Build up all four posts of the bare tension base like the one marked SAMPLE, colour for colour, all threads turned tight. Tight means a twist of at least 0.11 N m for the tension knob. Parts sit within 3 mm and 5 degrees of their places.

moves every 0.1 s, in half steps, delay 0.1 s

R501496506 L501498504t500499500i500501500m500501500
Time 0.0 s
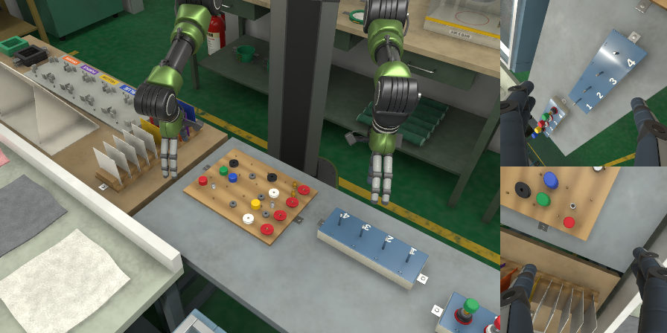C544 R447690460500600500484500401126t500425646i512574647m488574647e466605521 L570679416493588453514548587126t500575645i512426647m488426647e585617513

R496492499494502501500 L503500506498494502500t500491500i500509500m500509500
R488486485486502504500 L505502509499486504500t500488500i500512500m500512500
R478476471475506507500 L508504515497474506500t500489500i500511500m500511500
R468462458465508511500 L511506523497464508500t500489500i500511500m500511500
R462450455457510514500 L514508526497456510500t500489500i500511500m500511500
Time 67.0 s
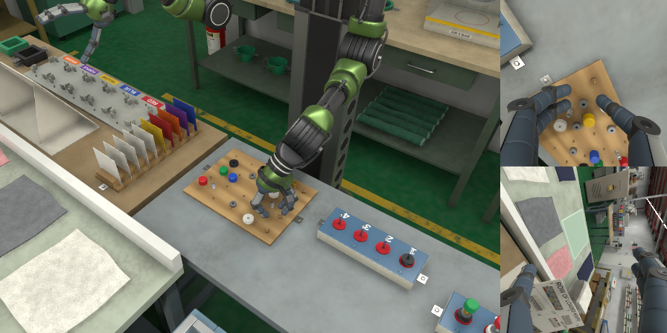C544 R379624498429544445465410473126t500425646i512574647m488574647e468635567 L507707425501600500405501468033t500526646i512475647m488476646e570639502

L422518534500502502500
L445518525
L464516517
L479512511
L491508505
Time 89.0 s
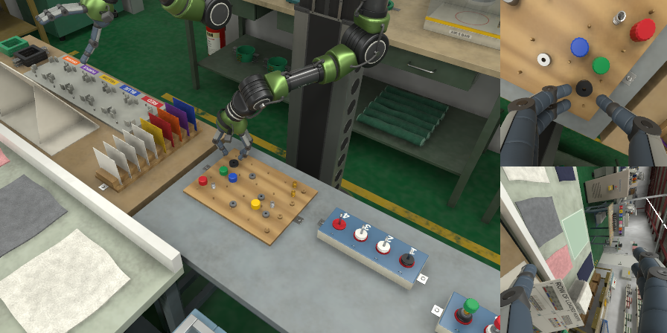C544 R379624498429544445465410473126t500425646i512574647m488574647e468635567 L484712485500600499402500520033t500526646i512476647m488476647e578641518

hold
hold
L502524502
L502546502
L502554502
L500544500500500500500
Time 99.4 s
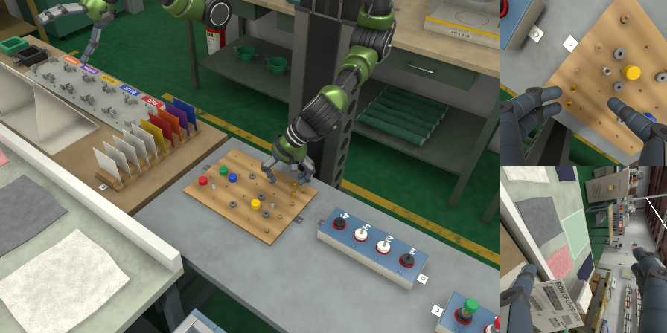C544 R379624498429544445465410473126t500425646i512574647m488574647e468635567 L518707452501600500400501509051t500536635i512468633m488468633e583641523

L408532587500544502500t500489494i500510498m500510498
L416532580500540502500t500490498i500506499m500506499
L430530568502530502500t500494500i500505500m500505500
L443528554502520502500t500499500i500501500m500501500
L459524538t500496498i500504499m500504499
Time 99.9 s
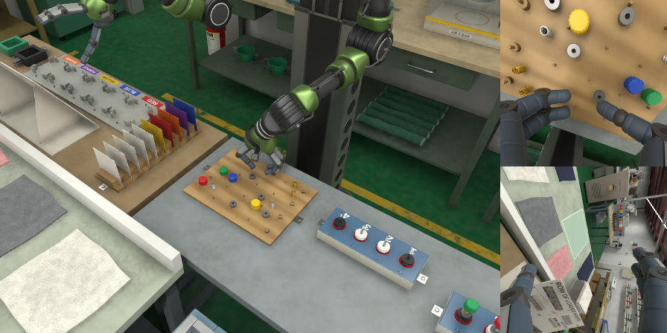C544 R379624498429544445465410473126t500425646i512574647m488574647e468635567 L501713467500600500406500533030t500524630i512477631m488477631e581641519

L473520526t500499500i500501500m500501500
L486514516500502502500t500495498i500503499m500503499
L493508509t500501500i500500501m500500501
L499504504t500500501
Lt500501501
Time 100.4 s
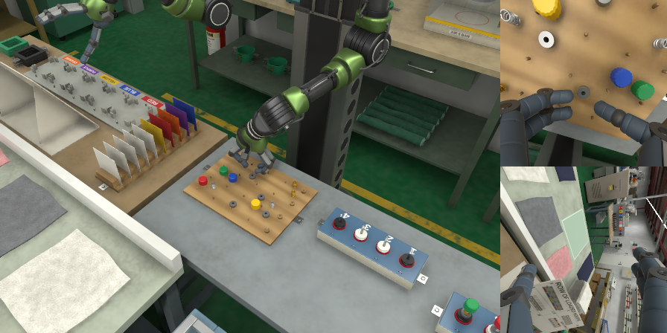C544 R379624498429544445465410473126t500425646i512574647m488574647e468635567 L498716471500600500407500536026t500522629i512479631m488479631e580641518

hold
hold
L502524502
L502546502
L502554502
L502544500
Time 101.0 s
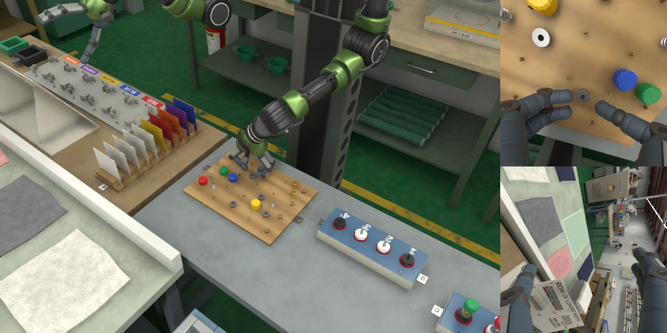C544 R379624498429544445465410473126t500425646i512574647m488574647e468635567 L498722471500600500407500536026t500522629i512479631m488479631e578641517

L502526500
hold
hold
L502502502
Lt500501501
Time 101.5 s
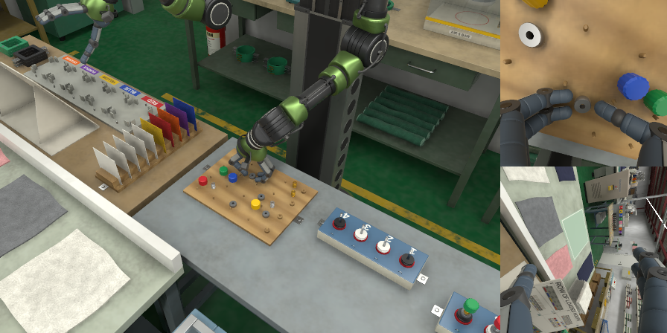C544 R379624498429544445465410473126t500425646i512574647m488574647e468635567 L498725471499600500407499536026t500522629i512479631m488479631e578641517

L502502502500500498500
Lm500500499
hold
Lt500501502
Lt500496501i500506499m500505500
hold
Lt500495500
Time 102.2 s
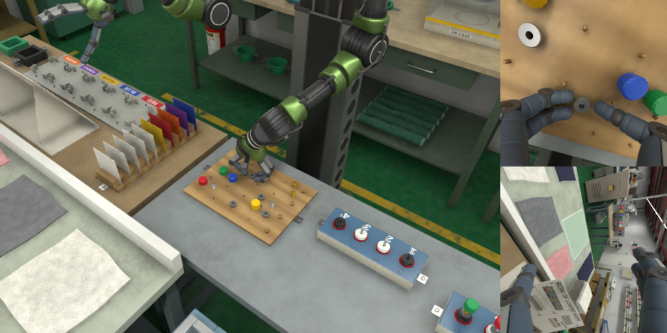C544 R379624498429544445465410473126t500425646i512574647m488574647e468635567 L497725471500600500407500536020t500519629i512483631m488482630e577641516

Lt500495500i500505500m500505500
Li500505500m500505500
Lt500496500m500505500
Lt500500501i500500499m500500499
Lt500499499i500501499m500500499
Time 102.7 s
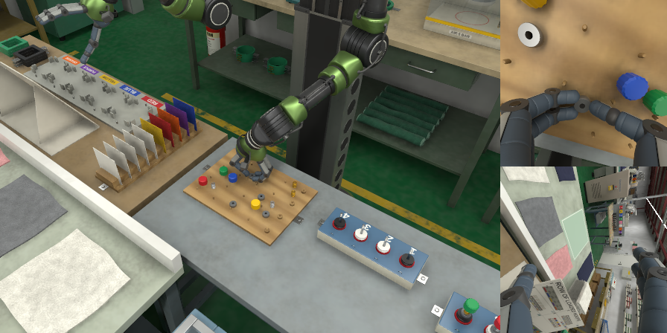C544 R379624498429544445465410473126t500425646i512574647m488574647e468635567 L497725471500600500407500536012t500515629i512487631m488486631e577641516

L504490499
L504464499t500498499m500502499
L517434488500498500500
L539412471500494500500
L566416447500486500500
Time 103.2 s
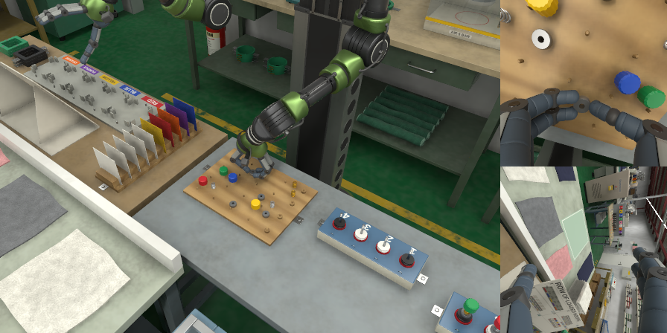C544 R379624498429544445465410473126t500425646i512574647m488574647e468635567 L499717469500600500406500535012t500515629i512486630m488486630e580641518

L589436428500480500500
L604460414500474500500
L611476407500472500500
L614484402500470498500
L614488402500470498500
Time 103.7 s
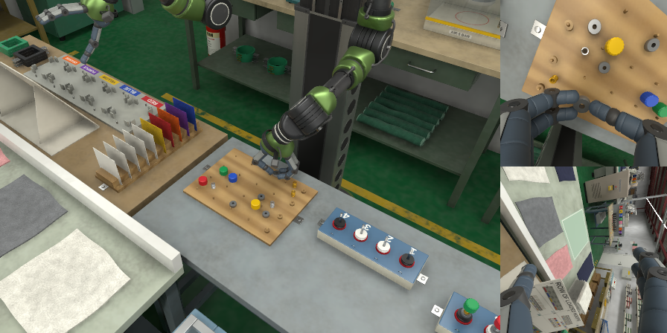C544 R379624498429544445465410473126t500425646i512574647m488574647e468635567 L517708455499600500402499521012t500515629i512486630m488486630e583641521

L616488402498470498500
L617490404498468498500
L616490402498468498500
L616490402500470498500
L616490402500470498500
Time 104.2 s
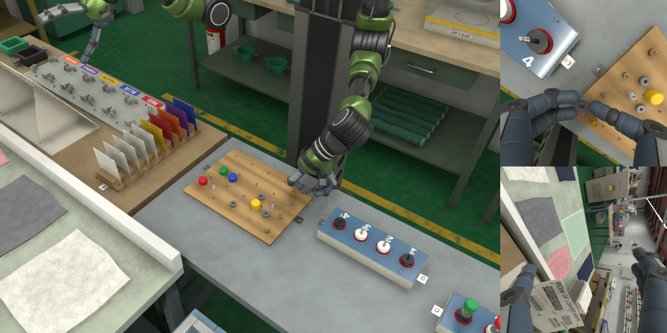C544 R379624498429544445465410473126t500425646i512574647m488574647e468635567 L542706433499600500400499497012t500515629i512486630m488486630e581641517

L614488402500470498500
L614488402500470498500
L615488404500470498500
L615488404498470498500
L615488404498470498500
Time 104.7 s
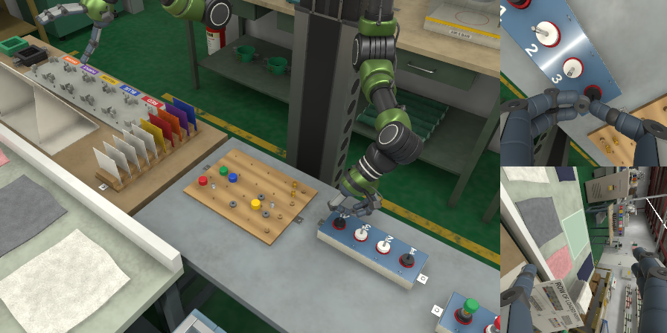C544 R379624498429544445465410473126t500425646i512574647m488574647e468635567 L565704413500600501403500476012t500515629i512486630m488486630e582640503

L611490407498470498500
L604492414500474500500
L593494423500480500500
L578498435
L560502452
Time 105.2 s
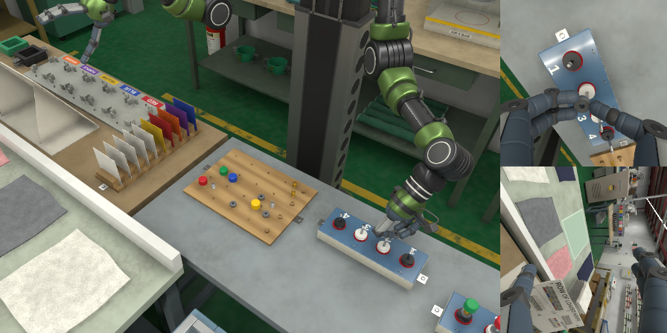C544 R379624498429544445465410473126t500425646i512574647m488574647e468635567 L585703396499600500408500460012t500515629i512486630m488486630e587635487

L542506468
L526506480
L515506490
hold
hold
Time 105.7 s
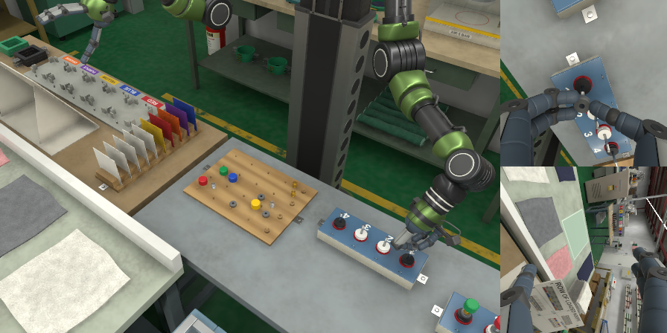C544 R379624498429544445465410473126t500425646i512574647m488574647e468635567 L591704391500600500408500460012t500515629i512486630m488486630e590633481

hold
L500498500
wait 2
L500504502
L498510502
L498516502
L498522502
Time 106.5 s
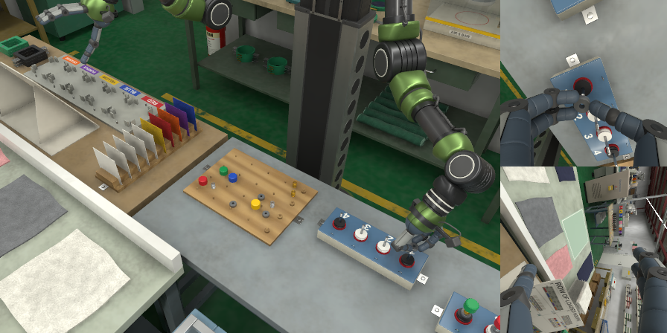C544 R379624498429544445465410473126t500425646i512574647m488574647e468635567 L591705391500600500408500460012t500515629i512486630m488486630e590632481

L500538502
L501554504
L501550504
L501536504
L500518502
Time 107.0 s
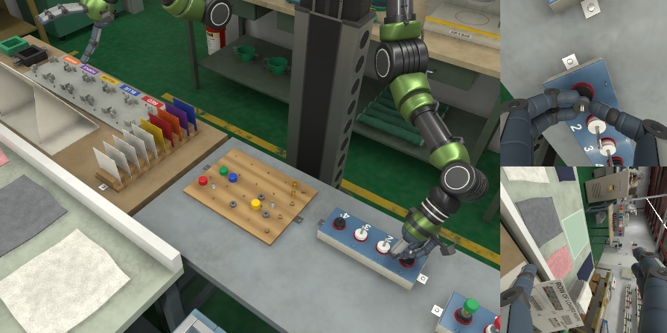C544 R379624498429544445465410473126t500425646i512574647m488574647e468635567 L591714391500600500408500460012t500515629i512486630m488486630e591631478

hold
L500500502
hold
hold
hold
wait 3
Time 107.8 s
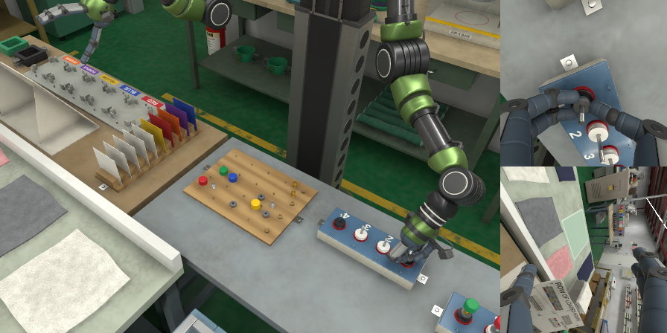C544 R379624498429544445465410473126t500425646i512574647m488574647e468635567 L591716391500600500408500460012t500515629i512486630m488486630e591631478

Lt500499500m500501500
Lt500499500i500501500m500501500
Lt500502500i500498500m500498500
Lt500503500i500497500m500497500
Lt500504500i500495500m500495500
hold
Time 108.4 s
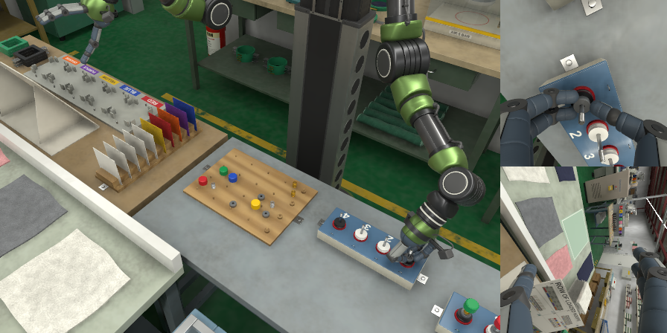C544 R379624498429544445465410473126t500425646i512574647m488574647e468635567 L591716391500600500408500460015t500517629i512485631m488485630e591631478

Lt500502500i500497500
hold
L499482504t500501500
L499458504
L493426507
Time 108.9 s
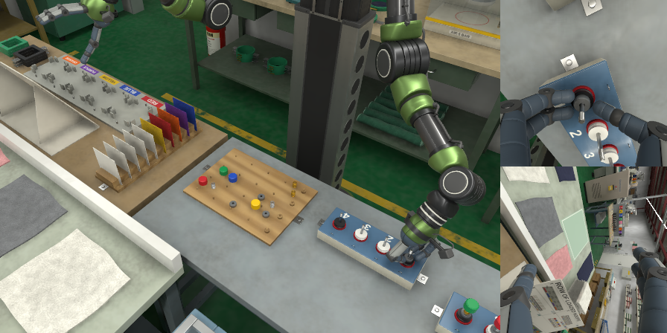C544 R379624498429544445465410473126t500425646i512574647m488574647e468635567 L591714391500600500408500460022t500520629i512481631m488481631e590631479

L479396513500504500500
L451398527500508500500
L417424543500514500500
L389462559500518500500
L372494567500520500500
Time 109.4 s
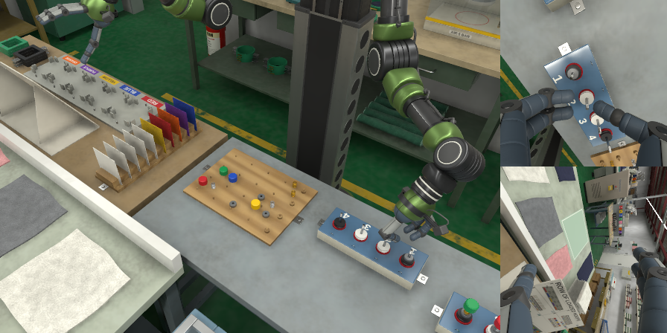C544 R379624498429544445465410473126t500425646i512574647m488574647e468635567 L580697396500600500406500466022t500520629i512481631m488481631e586636488

L366512570500520500500
L366520570500520500500
L366522570500520500500
L368522570500520502500
L366524570500520502500
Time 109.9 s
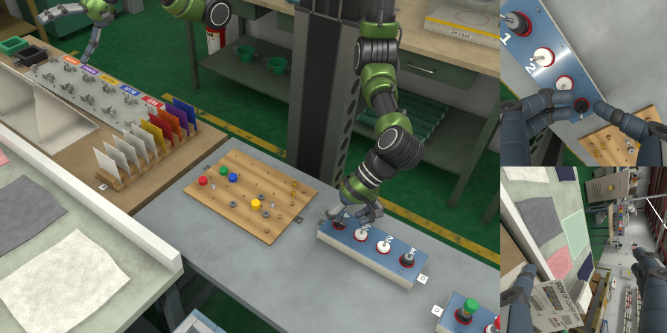C544 R379624498429544445465410473126t500425646i512574647m488574647e468635567 L553701409501600499402501479022t500520629i512481631m488481631e579639499

L366524570500520502500
L366524568500520502500
L368524568500520502500
L368524568500520502500
L368524570500520502500
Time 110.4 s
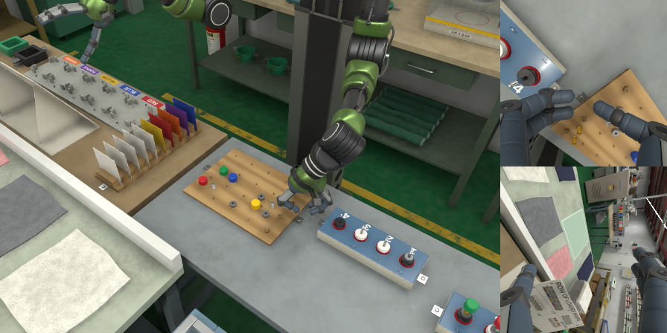C544 R379624498429544445465410473126t500425646i512574647m488574647e468635567 L525706423501600500400501493022t500520629i512481631m488481631e575640504

L366522568500520502500
L366522570500520502500
L371522565500520502500
L381524562500516502500
L394522554500512502500
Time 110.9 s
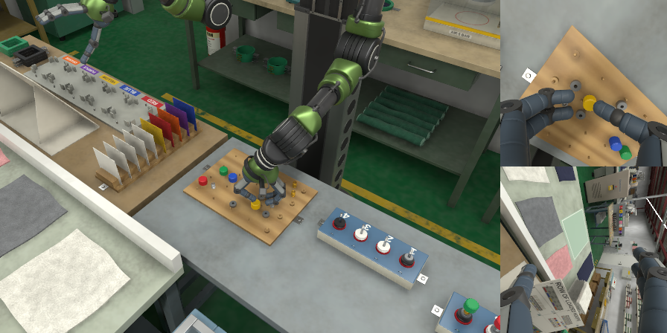C544 R379624498429544445465410473126t500425646i512574647m488574647e468635567 L498711436501600500400501507022t500520629i512481631m488481631e568639502

L413522548
L434520537
L455520526
L472516516
L485512508
